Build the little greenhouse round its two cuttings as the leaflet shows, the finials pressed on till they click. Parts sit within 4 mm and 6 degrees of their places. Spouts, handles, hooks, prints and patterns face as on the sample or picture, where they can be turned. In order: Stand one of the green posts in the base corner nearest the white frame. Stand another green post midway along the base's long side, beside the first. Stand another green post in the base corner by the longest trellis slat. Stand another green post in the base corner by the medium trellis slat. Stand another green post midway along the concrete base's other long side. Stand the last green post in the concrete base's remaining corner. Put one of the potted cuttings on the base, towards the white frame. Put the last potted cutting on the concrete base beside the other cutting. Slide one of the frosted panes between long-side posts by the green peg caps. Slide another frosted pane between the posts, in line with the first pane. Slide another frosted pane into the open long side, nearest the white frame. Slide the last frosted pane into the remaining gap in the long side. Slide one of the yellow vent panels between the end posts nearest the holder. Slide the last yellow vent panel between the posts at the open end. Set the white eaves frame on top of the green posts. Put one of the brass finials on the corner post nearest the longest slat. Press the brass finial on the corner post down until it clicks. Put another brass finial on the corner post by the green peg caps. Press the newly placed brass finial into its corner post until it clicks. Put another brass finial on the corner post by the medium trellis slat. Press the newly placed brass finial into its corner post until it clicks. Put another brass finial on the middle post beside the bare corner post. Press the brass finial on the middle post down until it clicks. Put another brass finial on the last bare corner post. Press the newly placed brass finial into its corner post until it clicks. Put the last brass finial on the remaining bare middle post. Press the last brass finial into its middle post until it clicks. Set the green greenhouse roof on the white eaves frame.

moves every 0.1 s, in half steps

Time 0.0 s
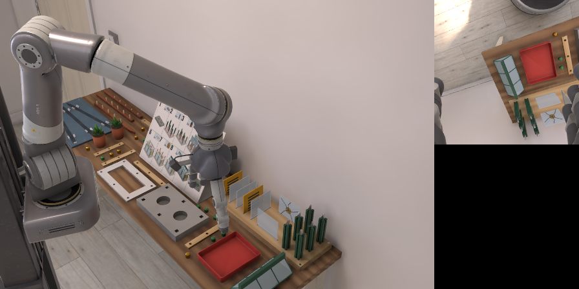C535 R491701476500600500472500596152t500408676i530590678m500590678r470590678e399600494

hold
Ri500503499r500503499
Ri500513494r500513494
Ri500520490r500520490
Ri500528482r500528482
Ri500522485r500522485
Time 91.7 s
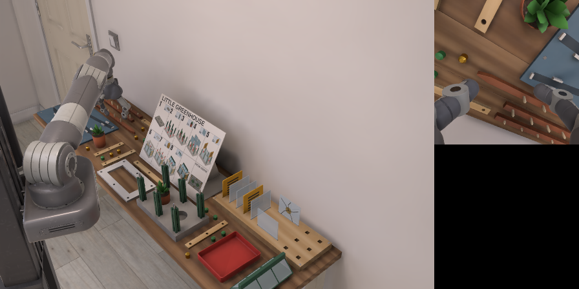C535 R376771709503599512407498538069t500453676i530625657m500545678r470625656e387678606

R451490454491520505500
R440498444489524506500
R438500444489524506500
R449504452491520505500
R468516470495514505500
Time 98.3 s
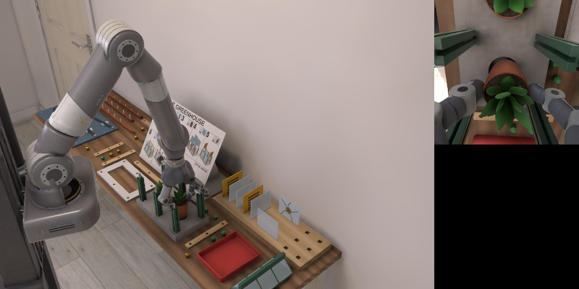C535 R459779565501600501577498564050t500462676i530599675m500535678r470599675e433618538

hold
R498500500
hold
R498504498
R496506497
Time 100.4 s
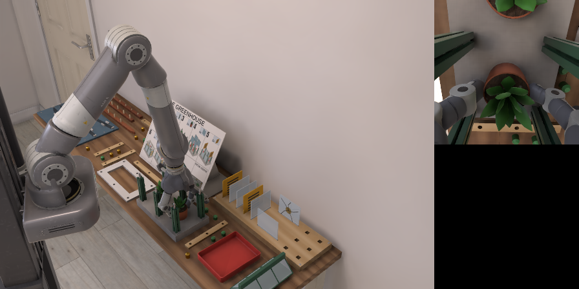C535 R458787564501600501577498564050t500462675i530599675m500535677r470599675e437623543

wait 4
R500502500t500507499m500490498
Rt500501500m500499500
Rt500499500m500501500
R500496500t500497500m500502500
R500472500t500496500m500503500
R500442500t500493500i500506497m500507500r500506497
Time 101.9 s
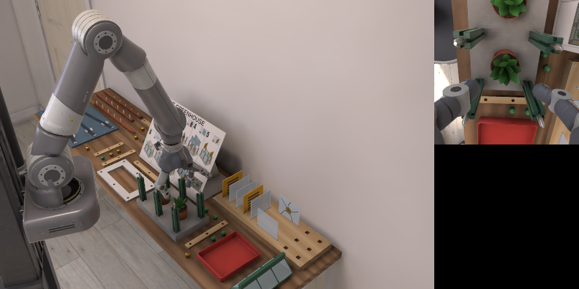C535 R459763564502600502577497564068t500453676i530619662m500544678r470620661e421609529

R500494500i500508493
Rr500504497
hold
hold
Rt500493503i500496504m500507502r500495504
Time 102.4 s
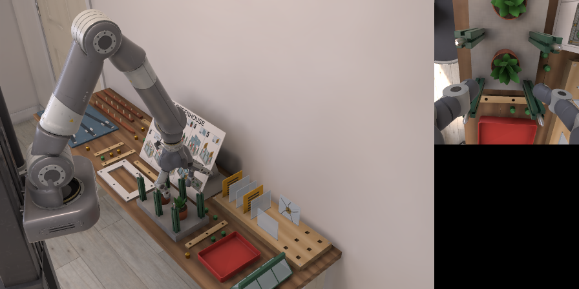C535 R458763564501600501577498564068t500453676i530625657m500544678r470625657e421608529

Rt500478505i500485512m500521504r500484512
Rt500464503i500473518m500531503r500474517
Rt500462498i500475515m500538498r500472516
Rt500473496i500479511r500479511
Rt500485496m500516497
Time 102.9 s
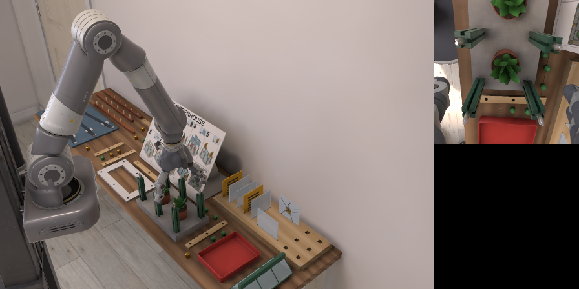C535 R458763564501600501577498564147t500414678i530597675m500585680r470595676e421608529

hold
hold
R500490500t500502499i500495500m500496500r500495500
R500480500t500511500i500487500m500488500r500488500
R502472500r500489500
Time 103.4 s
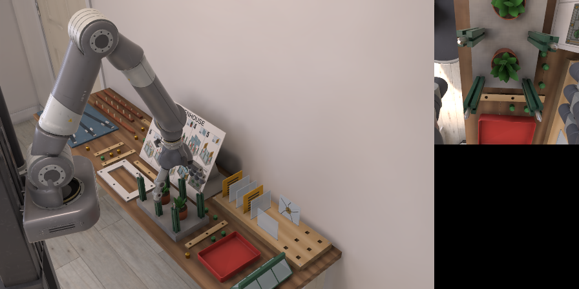C535 R459760564501600501577498564144t500415677i530582679m500582679r470582679e419607528

R506466497t500510499i500490499m500490499r500489499
R516460496t500508499i500490499m500490499r500489499
R525460495t500507500i500489500m500489500r500489500
R535470491t500506500i500488500m500488500r500488500
R543484488t500507500i500487500m500488500r500487500
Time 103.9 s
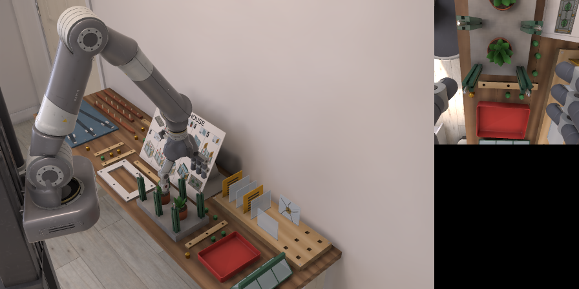C535 R465750563501600502577498564117t500426676i530566678m500566678r470565678e415604524

R547494488t500507499i500488500m500488500r500488500
R548502485500500498500t500508499i500488500m500488500r500488500
R548508485502500498500t500509499i500488500m500488500r500488500
R549510487t500510500i500488500m500488500r500488500
R547512488t500510500i500488500m500488500r500488500
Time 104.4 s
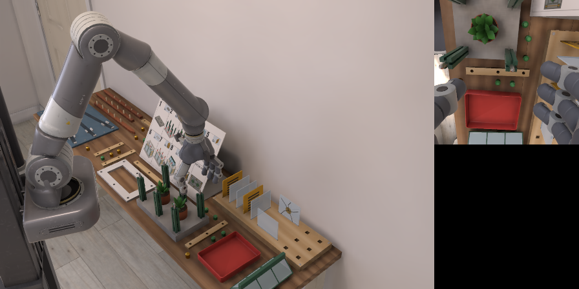C535 R479752559502600502577497564087t500438676i530548678m500548678r470547678e422607522

R547512488500500498500t500511500i500488500m500488500r500488500
R546510486t500511500i500488500m500488500r500488500
R546510486502502498500t500511500i500488500m500488500r500488500
R549510487t500512500i500488500m500488500r500488500
R547512488502500498500t500512500i500488500m500488500r500488500
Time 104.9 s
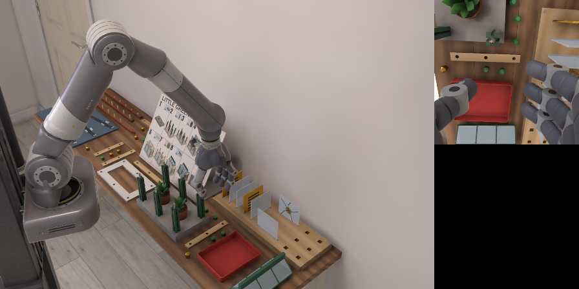C535 R492755555503600503577496564055t500453676i530530678m500531678r470530678e430612521

R547510488t500512500i500488500m500488500r500488500
R546510486t500512500i500489500m500488500r500490500
R548510485t500512500i500495500m500495500r500495500
R549510487502500498500t500512500i500496500m500495500r500496500
R547512488t500512500m500498500
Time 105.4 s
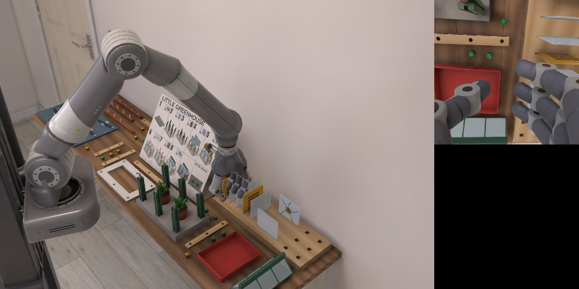C535 R505758551504600504577495564026t500469676i530519678m500519678r470519678e439618519

R547510488t500512500
R547510488500502498500t500502499i500498499m500498499r500498499
R546512486t500504498i500496499m500497499r500497499
R546512486502500498500t500501500i500499500m500499500r500499500
R549510487t500506499i500498500m500498500r500498500
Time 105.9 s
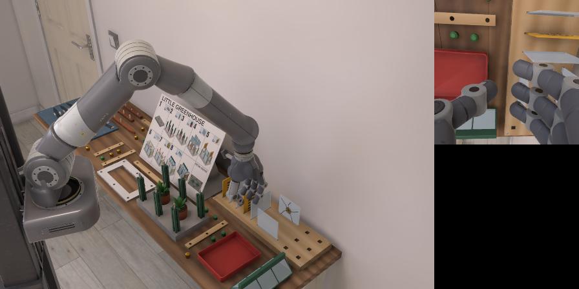C535 R518761548505600505577493563016t500477675i530516678m500516678r470516678e446625518

R547510488502500498500t500509498i500497499m500497499r500497499
R546510486t500511496i500495498m500495498r500495498
R546510486t500498501i500502500m500502500r500502500
R545510488500500498500t500497502i500504501m500504501r500504501
R541510490
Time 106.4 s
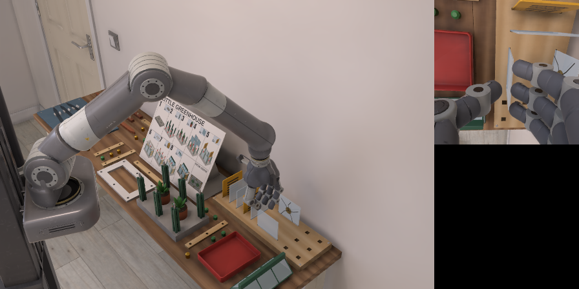C535 R531764544506600505577492563011t500481675i530516677m500516677r470516677e453632516

R535510491
R525516493502500498500
R515520494
R508516497
R504510499
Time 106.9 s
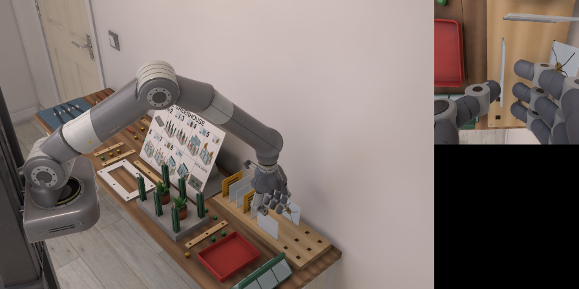C535 R536768542506600506577491563014t500480675i530517678m500517678r470517678e458638515

hold
hold
hold
R496516499
R496530497500502498500
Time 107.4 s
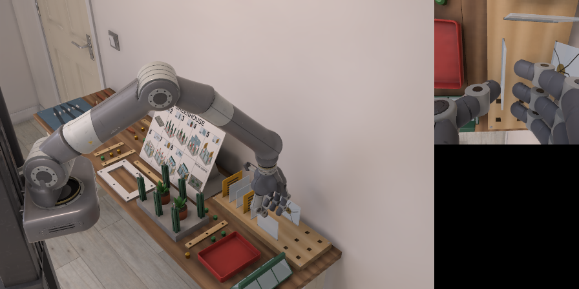C535 R536771542507600506577491563014t500480675i530517678m500517678r470517678e458639515

R498530498
R498522500t500503500i500497500m500497500r500497500
R498512500t500504500i500496500m500496500r500496500
R498506500m500496500
R500502500t500504500i500496500m500496500r500496500
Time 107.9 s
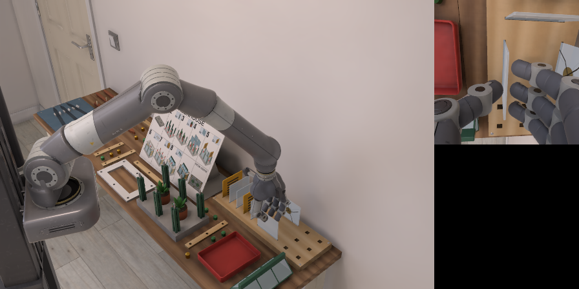C535 R535775542507600506578491562007t500484675i530514678m500514678r470514678e460641516

R500502500t500504500i500496500m500496500r500496500
Rt500504500i500496500m500496500r500496500
Rt500504500i500496500m500495500r500496500
Rt500499500i500496500m500495500r500496500
Rt500504498i500499499m500499499r500498499
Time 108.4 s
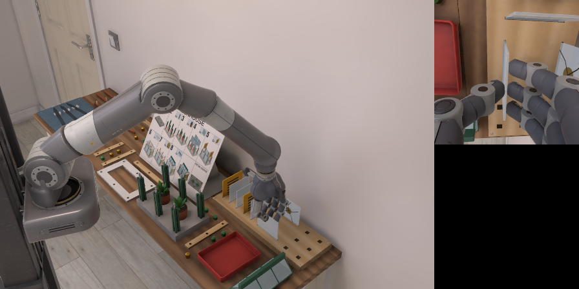C535 R536775542508600506578491562000t500486676i530509678m500509678r470509678e460641516

Rt500509496i500497498m500497498r500497498
Rt500515493i500495497m500495497r500495497
hold
Ri500494498r500494498
Rt500512495
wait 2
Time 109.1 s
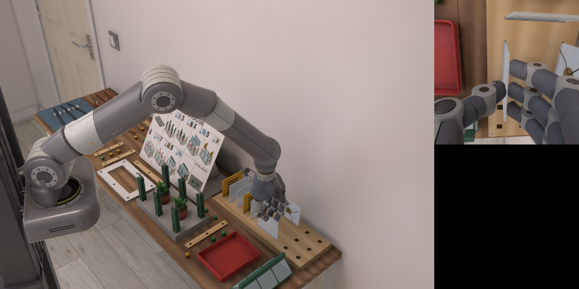C535 R536775542508600506578491562000t500488675i530509677m500509678r470510678e460641516

R500474500
R496448501
R477440509
R454444520
R434448531
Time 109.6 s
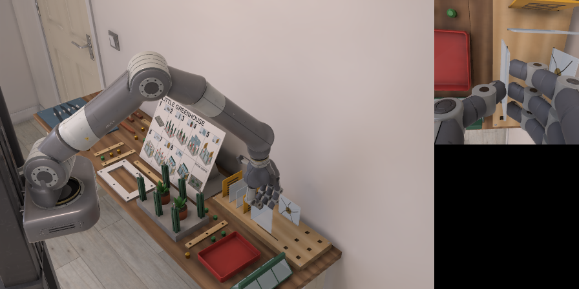C535 R529762545508600506578490562000t500488675i530509678m500510678r470510678e453632516

R420450537
R413450540
R413450540
R413452540
R413452540
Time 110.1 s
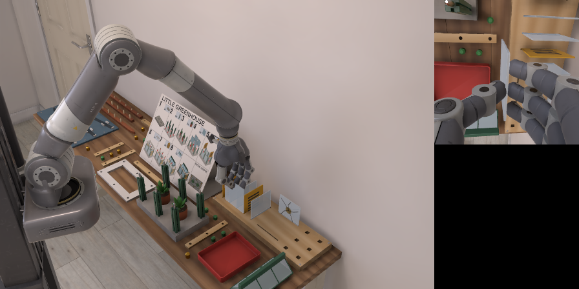C535 R505749556508599506577490562000t500488675i530509678m500510678r470510678e435615520

R413450540
R413450540
R413452540
R415452540
R417452540
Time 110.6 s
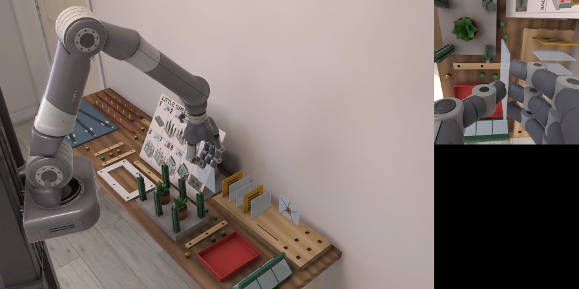C535 R481735568508599506577490562000t500488675i530509678m500510678r470510678e414604522

R422460537
R439492528
R460528520
R483544508
R496542503500498502500
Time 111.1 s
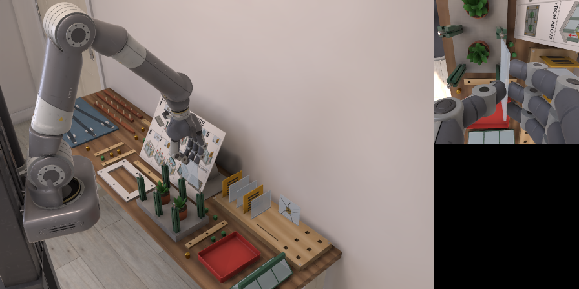C535 R469738573508600505577491563000t500488675i530509678m500510678r470510678e407602523

R500524500
hold
hold
hold
R500502500
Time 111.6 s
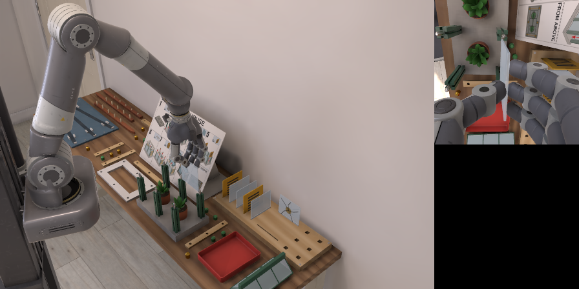C535 R469740573507600506577491563000t500488675i530509678m500510678r470510678e409602524

R500506498502502498500
R500508498
R500510500
R500512500
R500510500
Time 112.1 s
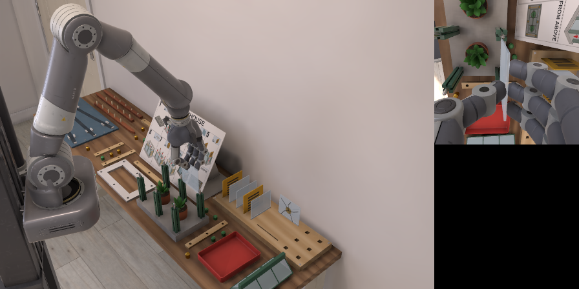C535 R469743573508599506578490562000t500488675i530509678m500510678r470510678e411603524

R500506500
hold
Rm500494497r500493497
hold
R500502500
R500522500
